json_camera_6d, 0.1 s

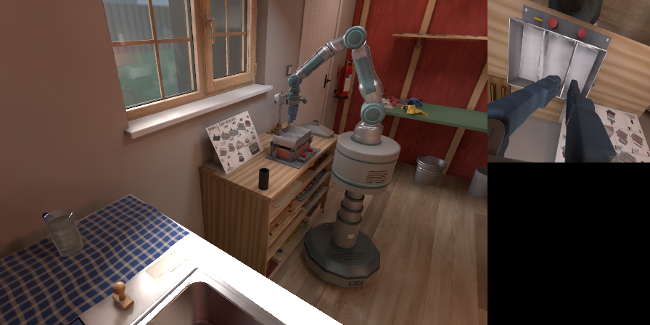R 306 -274 1689, -1 87 49, -59 39 -71, 16. Base. Camera 822, 1 -88 -48
{"arm": {"position": [0.306, -0.274, 1.689], "rotation": [0.809, 0.293, -0.510, -0.588, 0.388, -0.709], "gripper": 0.016}, "base": [0.000, 0.000, 0.000]}

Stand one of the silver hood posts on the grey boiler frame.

{"arm": {"position": [0.306, -0.292, 1.679], "rotation": [0.809, 0.293, -0.510, -0.588, 0.388, -0.709], "gripper": 0.016}, "base": [0.000, 0.000, 0.000]}
